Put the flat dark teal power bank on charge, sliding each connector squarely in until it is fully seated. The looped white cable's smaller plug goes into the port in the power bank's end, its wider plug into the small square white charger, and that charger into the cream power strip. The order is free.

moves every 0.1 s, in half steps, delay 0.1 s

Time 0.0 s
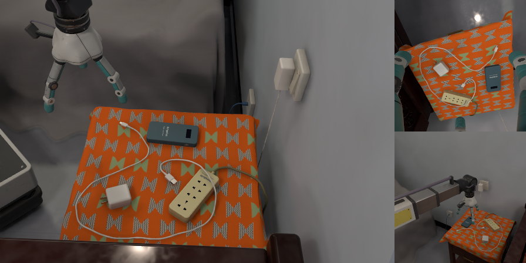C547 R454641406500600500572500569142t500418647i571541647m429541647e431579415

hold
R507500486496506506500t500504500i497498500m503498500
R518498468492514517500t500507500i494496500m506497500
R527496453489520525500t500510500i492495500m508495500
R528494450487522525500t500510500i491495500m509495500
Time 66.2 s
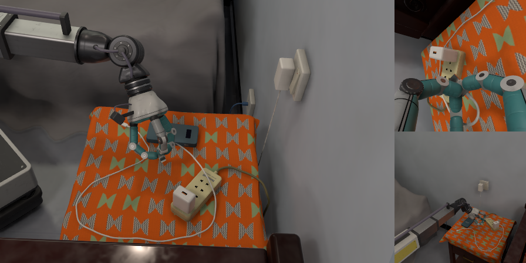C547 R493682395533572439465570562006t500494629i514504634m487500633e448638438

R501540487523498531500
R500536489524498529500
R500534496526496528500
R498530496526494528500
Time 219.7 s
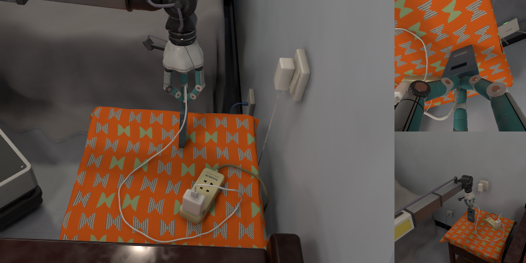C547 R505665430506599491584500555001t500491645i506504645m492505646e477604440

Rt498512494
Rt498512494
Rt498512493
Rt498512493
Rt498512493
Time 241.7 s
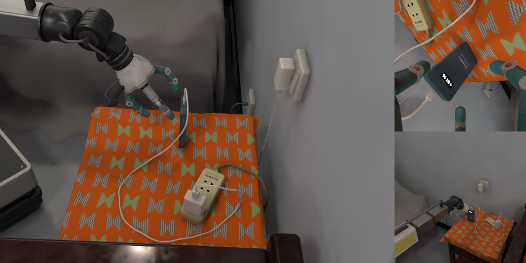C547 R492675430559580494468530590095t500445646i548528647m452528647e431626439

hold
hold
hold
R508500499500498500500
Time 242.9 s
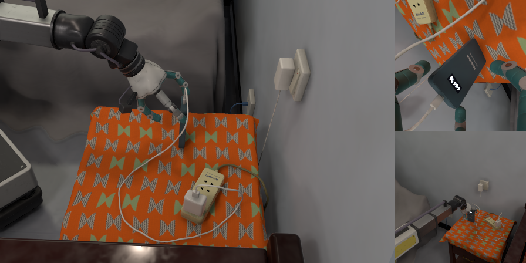C547 R500676429560580497464530588095t500445646i548528647m452528647e438627436

hold
Rt500504500i498498500m503498500
Rt500507500i495497500m506497500
Rt500510500i492495500m508495500
Rt500511500i490494500m509494500
Rt500511500i490494500m510494500
Rt500501500i499499500m502499500
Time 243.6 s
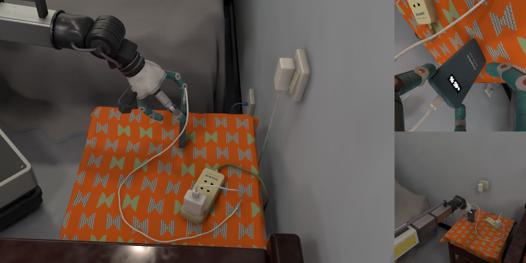C547 R500676429560580497464530588077t500454647i541523647m459523647e438627436

Rt500504499i496498499m506496499
Rt500508498i492495497m512492497
Rt500510498i490494497m513491497
Rt500514497i489494497m515489496
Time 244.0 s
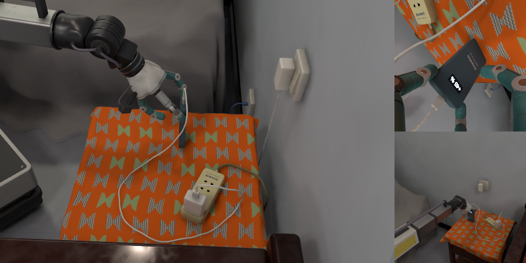C547 R499676429560580497464530588070t500456646i534519646m462523647e438627436

Rt500515498m514488497
Rt500514498m514487497
Ri498499500m513486497
hold
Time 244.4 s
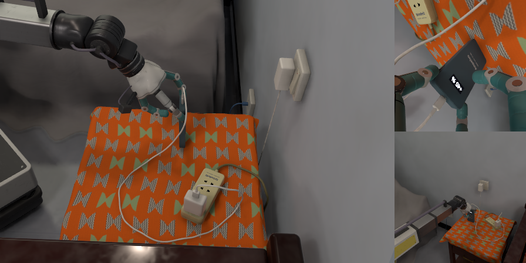C547 R499676429560580497464530588060t500458646i523513643m464525646e438627436

hold
R500498500
R500494500m513484496
R500490500e502488499
R500490500e502490499
Rm512483496
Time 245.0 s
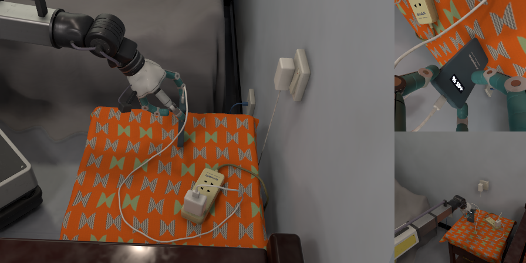C547 R499675429560580497464530588059t500458647i523513643m464525646e438626436

hold
hold
R500498500m511482496
hold
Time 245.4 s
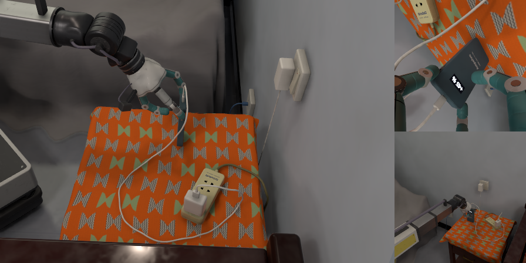C547 R499675429560580497464530588059t500458647i523513643m464525646e438625436

R485498505
R464498507502502499500
R450498511502504499500
R448500510502506499500
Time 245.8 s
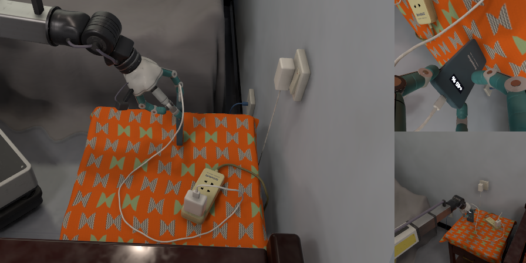C547 R496674430560580497464530589059t500458647i523513643m464525646e434625437

R448500512
R448500510500504500500m511482496
R449500509500506500500
R449500509502506499500
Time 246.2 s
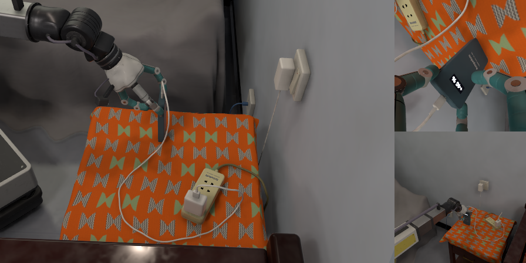C547 R485674432560580496467529590059t500458647i523513643m464525646e424625440

R464500507
Rm510482497
R498500501
hold
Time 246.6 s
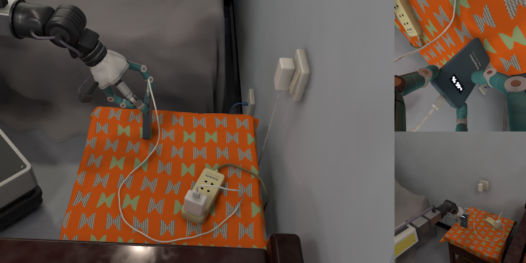C547 R478674434560580495470528591060t500458647i523513643m463524646e416625441

hold
hold
hold
hold
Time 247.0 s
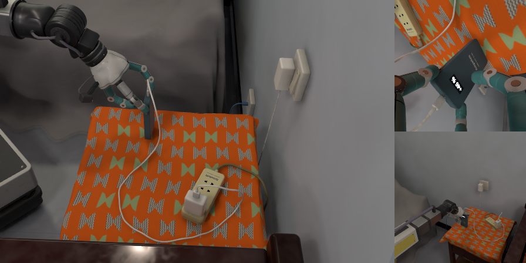C547 R478674434560580495470528591060t500458647i523513643m462524647e416625441

hold
hold
hold
hold
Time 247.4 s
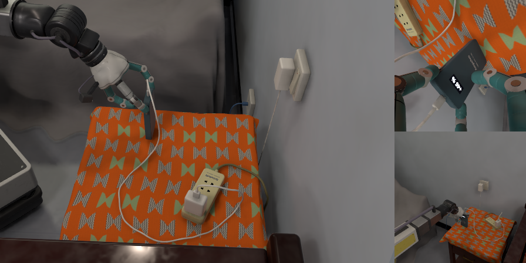C547 R478674434560580495470528591060t500458647i523513643m462524647e416625441

hold
hold
hold
R500502500
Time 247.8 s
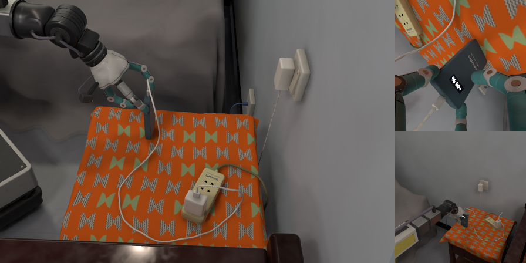C547 R478674434560580495470528591060t500458647i523513643m462524647e416625441

R500506500
R500506500
R498506501
R498506501
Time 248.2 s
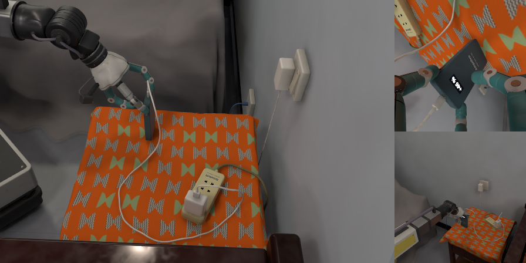C547 R478675434560580495470528591060t500458647i523513643m462524647e416626441

hold
R500498500
hold
hold
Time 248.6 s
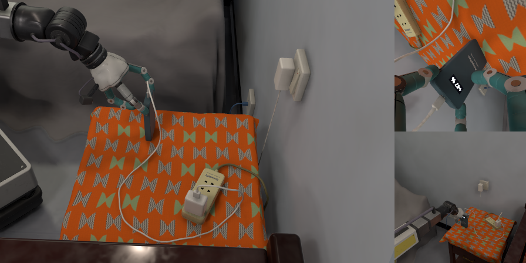C547 R478676434560579495470529591060t500458647i523513643m461523647e416627442

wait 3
R502500499
R508500499
R511500500
R513500499
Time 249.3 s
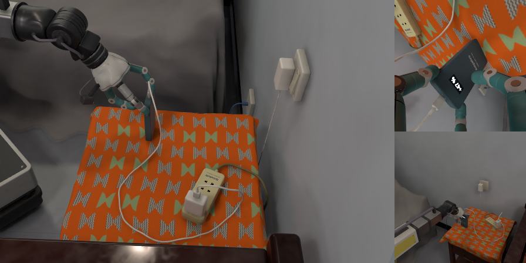C547 R479676434560580495470529591060t500458647i523513643m461523647e417627441

R511500500
R513500499
R513500499
R513500499
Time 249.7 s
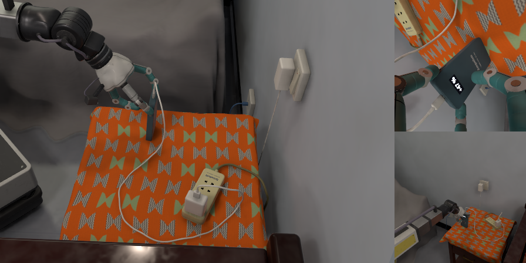C547 R481676434560580495470529591060t500458647i523513643m461523647e419627441

R511500500
R511502500501500502500
R513502499
R513502499
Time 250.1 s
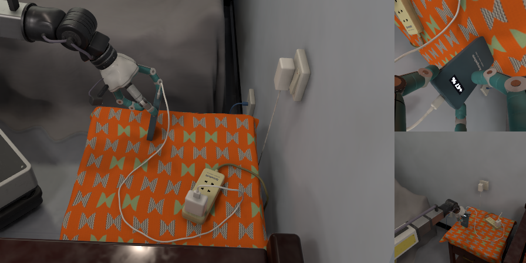C547 R484676433560580495470528591060t500458647i523513643m461523647e422627441

R513502499
R510502498
R510504498501500502500
R513502499
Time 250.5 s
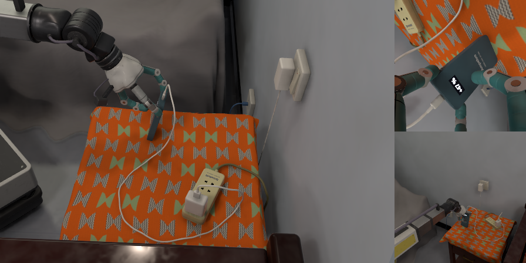C547 R486676433559580495469528591060t500458647i523513643m461523647e425627441

R513502499
R496500500
R489500500
hold
